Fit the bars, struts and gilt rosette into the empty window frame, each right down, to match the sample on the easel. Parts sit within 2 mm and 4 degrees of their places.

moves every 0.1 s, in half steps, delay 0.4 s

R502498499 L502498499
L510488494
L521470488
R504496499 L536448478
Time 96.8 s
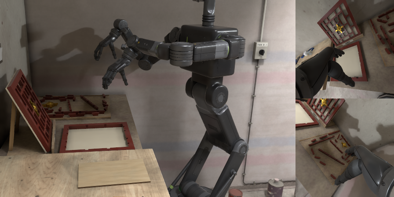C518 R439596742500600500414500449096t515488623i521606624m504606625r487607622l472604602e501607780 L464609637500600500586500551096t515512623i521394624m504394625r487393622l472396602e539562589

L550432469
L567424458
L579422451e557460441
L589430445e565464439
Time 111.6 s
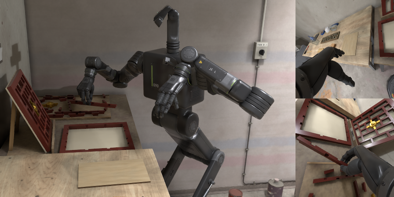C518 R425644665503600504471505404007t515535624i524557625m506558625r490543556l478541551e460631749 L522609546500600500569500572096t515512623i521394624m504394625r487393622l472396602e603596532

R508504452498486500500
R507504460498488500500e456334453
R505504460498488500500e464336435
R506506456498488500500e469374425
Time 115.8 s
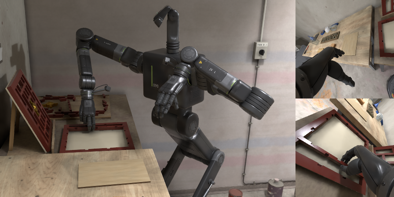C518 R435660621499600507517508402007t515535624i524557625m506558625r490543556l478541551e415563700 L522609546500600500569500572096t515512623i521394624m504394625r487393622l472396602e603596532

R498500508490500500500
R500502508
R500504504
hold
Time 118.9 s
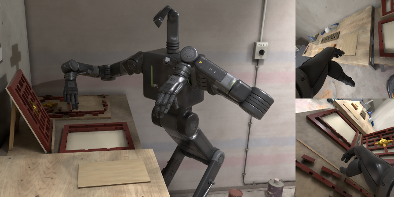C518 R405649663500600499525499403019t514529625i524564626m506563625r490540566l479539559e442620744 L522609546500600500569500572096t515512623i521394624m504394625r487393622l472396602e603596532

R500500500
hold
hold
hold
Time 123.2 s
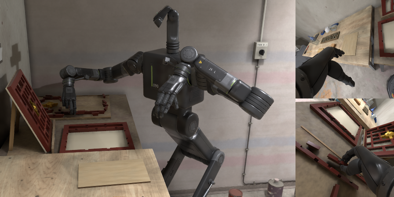C518 R401656669500600501525501403007t515535624i524557626m507558625r490542556l478542551e444623744 L522609546500600500569500572096t515512623i521394624m504394625r487393622l472396602e603596532

R517490591500568500500
R517498591502568500500e597538515
R515506590502568498500e594532511
R515512586502564498500e590528505
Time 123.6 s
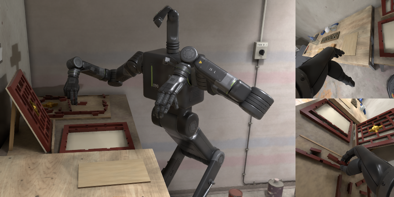C518 R403646680499600500496500400007t515535624i524557626m507558625r490542556l478541551e453628747 L522609546500600500569500572096t515512623i521394624m504394625r487393622l472396602e603596532

R515522580500558500500e584528497
R510536562502546500500e576528491
R505558536502528500500
R501560516502514500500
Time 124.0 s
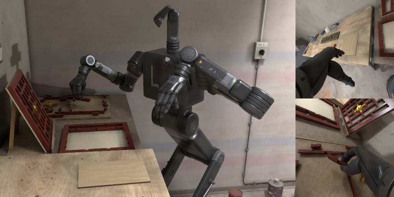C518 R407646698500600500452500412007t515535624i524557626m507558625r490542556l478541551e471637750 L522609546500600500569500572096t515512623i521394624m504394625r487393622l472396602e603596532

R500548504
R500526500
R500516498
R500508498
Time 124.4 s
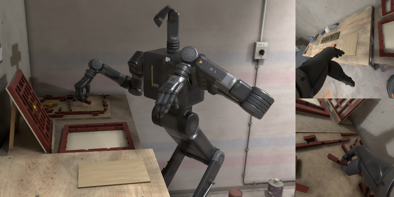C518 R409655709500600500431500428007t515535624i524557626m507558625r490542556l478541551e486642748 L522609546500600500569500572096t515512623i521394624m504394625r487393622l472396602e603596532

hold
R498500498
hold
hold
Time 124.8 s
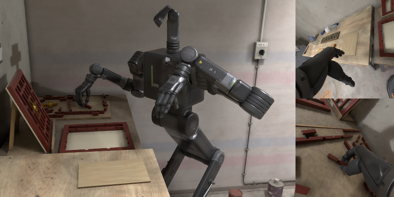C518 R409660709500600501430500429007t515535624i524557626m507558625r490542556l478541551e490645747 L522609546500600500569500572096t515512623i521394624m504394625r487393622l472396602e603596532

Rt501509497i499495498m499495498r500501500
Rt500503499i500498499m500498499
Rt500499500i500501500m500501500r500499500
Rt500499500m500502500r500499500
Rt500499500i500502500m500502500
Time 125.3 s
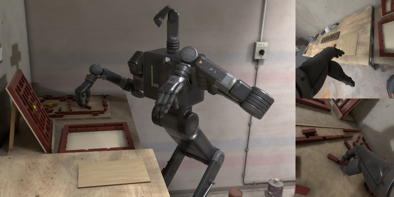C518 R409661709500600500430500429007t515535624i524557626m507558625r490542556l478541551e490645746 L522609546500600500569500572096t515512623i521394624m504394625r487393622l472396602e603596532

Rt500498500i500503500m500502500
Rt500495500i500507500m500505500r500500501l500499501
Rt500493500i500508500m500507500r500498503
Rt500495500r500499506l500499504
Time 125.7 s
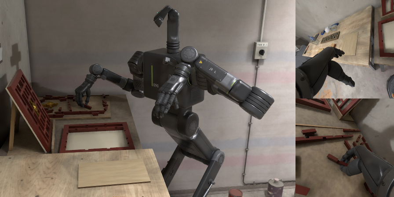C518 R409661709500600500430500429011t515533624i524559626m506560625r490542556l478541551e490645746 L522609546500600500569500572096t515512623i521394624m504394625r487393622l472396602e603596532

Rr500499504l501499503
Rl501499506
Rr500501504
Rl501500504
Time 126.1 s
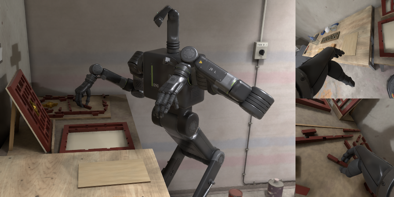C518 R409661709500600500430500429023t515528624i524566626m506566625r490540558l478540552e490645746 L522609546500600500569500572096t515512623i521394624m504394625r487393622l472396602e603596532

hold
R500498498r500500502
R500492498
R500484498r500499501
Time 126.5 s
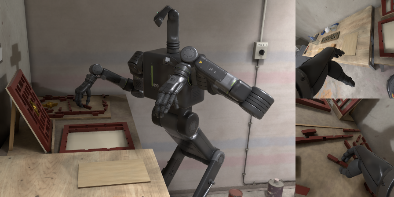C518 R409661709500600500430500429026t515526624i524568626m507567626r490541563l478539558e490645746 L522609546500600500569500572096t515512623i521394624m504394625r487393622l472396602e603596532

R500478498
R500476498
R498480498
hold
hold
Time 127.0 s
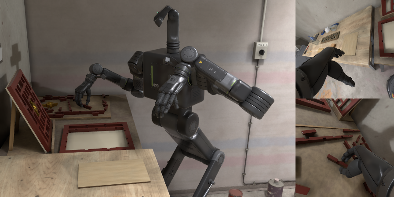C518 R409659709500600500430500429026t515526624i524568626m506567626r490541566l479539559e490645747 L522609546500600500569500572096t515512623i521394624m504394625r487393622l472396602e603596532

hold
R497488480498494498500t500499500m500501500
R493478462498486496500
R488472442496472494500
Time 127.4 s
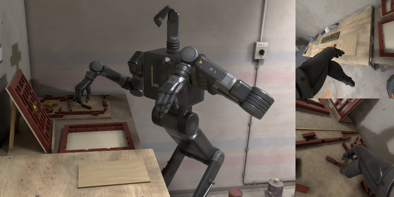C518 R409656709500600501430500429026t515526624i524568626m506567626r490540566l479539559e488644748 L522609546500600500569500572096t515512623i521394624m504394625r487393622l472396602e603596532

R486476436494462492500
R484480435492452490500
R486486438492448486500
R486492440494444486500
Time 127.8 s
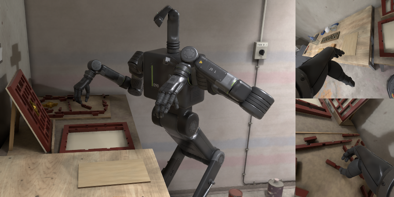C518 R408653705501600500434500425027t515526624i524568626m507568626r490540566l479539559e485643748 L522609546500600500569500572096t515512623i521394624m504394625r487393622l472396602e603596532

R486496442496446486500
R488500442496444486500
R488504446498446486500
R490512452500450486500
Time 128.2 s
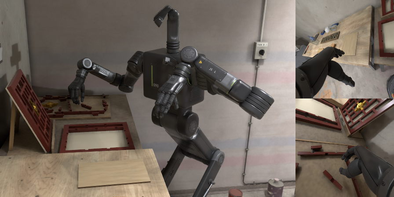C518 R406650692510599496461500408028t515525624i524568626m507568626r490540566l479539559e470638749 L522609546500600500569500572096t515512623i521394624m504394625r487393622l472396602e603596532

R491518460500460488500
R495524474500474492500
R498528486
R500520496500496500500
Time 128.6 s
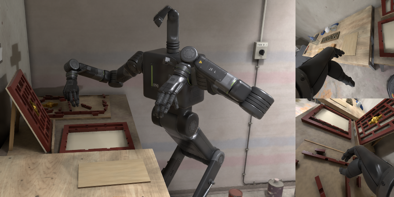C518 R404651682520598500498500400028t515525624i524568626m507568626r490540566l479539559e453630747 L522609546500600500569500572096t515512623i521394624m504394625r487393622l472396602e603596532

R500508498
hold
hold
R502518498t500505500i500494500m500494500
